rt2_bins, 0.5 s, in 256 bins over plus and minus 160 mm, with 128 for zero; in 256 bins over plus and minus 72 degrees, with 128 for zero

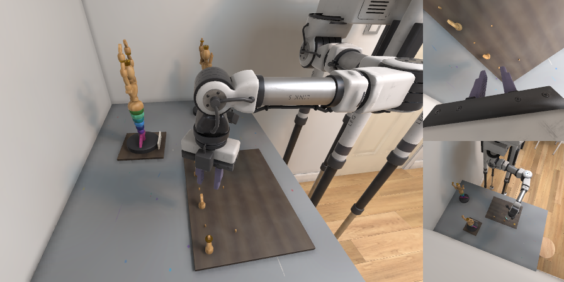R 644 376 134, 1 -1 -100, -91 43 -1, 31. Base. Camera 679 697 495, -9 -79 -60, -100 9 3

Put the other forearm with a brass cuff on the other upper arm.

0 132 197 90 128 129 173 184 128 128 128
